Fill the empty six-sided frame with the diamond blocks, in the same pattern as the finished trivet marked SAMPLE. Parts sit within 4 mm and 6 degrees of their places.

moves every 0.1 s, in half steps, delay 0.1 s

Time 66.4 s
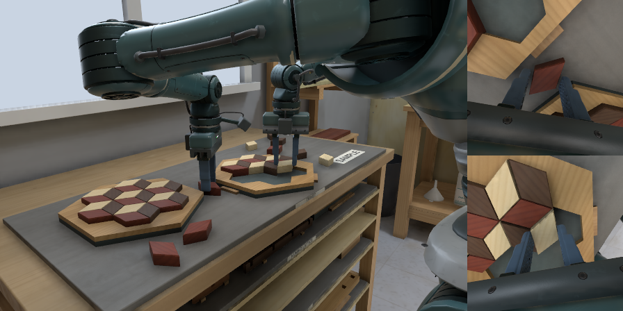C516 R531562456499600500598501481034e600489484 L486567431501600500484500401043e464496361

hold
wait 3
L502498499
hold
hold
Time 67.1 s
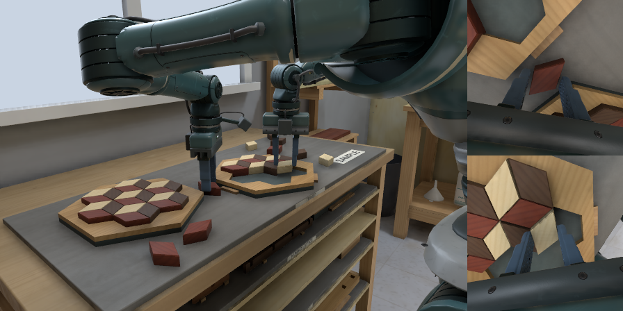C516 R531563456499600500598501481034e600489483 L486567431501600500484500401043e464494361

hold
R501500502500500500510 L500500500500500500460
R501500502500500500506 L500502500500500500460
R500500500 L500502500500500500463
hold
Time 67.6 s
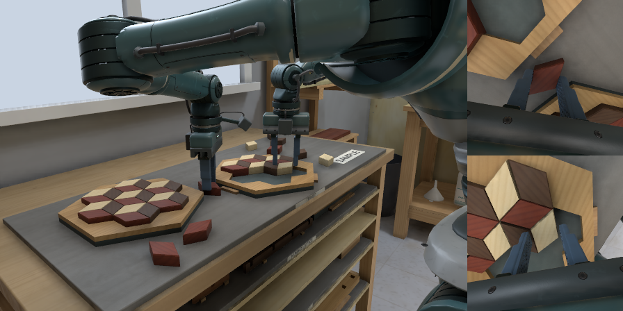C516 R531563456499600500598501481040e600489484 L486567431501600500484500401035e464494361

R500496500
R500486500
R499476507500502500500 L500494500
R500468518 L499484498
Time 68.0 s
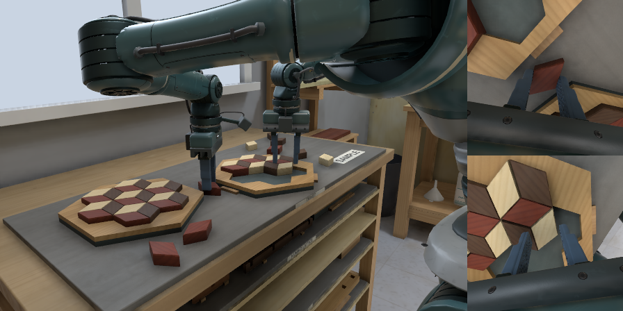C516 R531560456499600500598501481040e601488484 L486567431501600500484500401035e464494361

R499466537499504498510 L504468503500496500500
R499468562499506498500 L514458509500492500500
R499472584500508500500 L528454519500484500500
R499480600500508500500 L547456529500478500500
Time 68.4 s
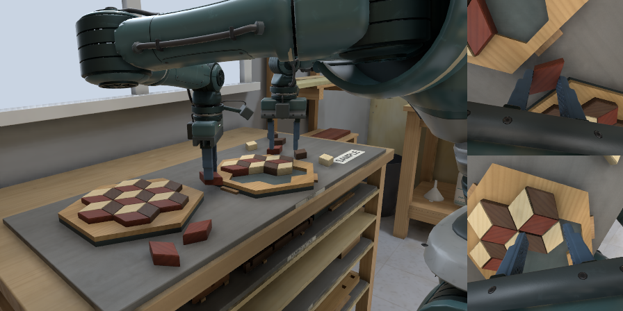C516 R531554466500600500597500478050e603485485 L488560432501600501488501401035e464492362

R501490608500506500500 L564464539498474501500
R502498610500506500500 L574476547498472501500
R500504606500508500500 L578490549499472498500
R498506603500508500500 L575502548502474499500e533500566
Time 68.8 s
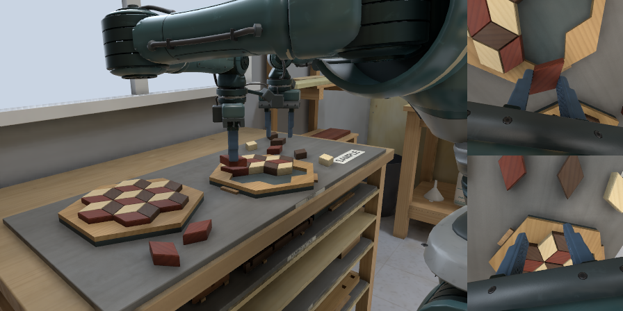C516 R531552490500600499596500472050e606485486 L502553441500600500509500400035e467490373

R498508590502506499500e476508493 L567508541500474500500
R498512573502506499500e476504490 L555510534500476500500
R499512553503506501500 L540512524502480499500
R501514531 L523514513502486499500
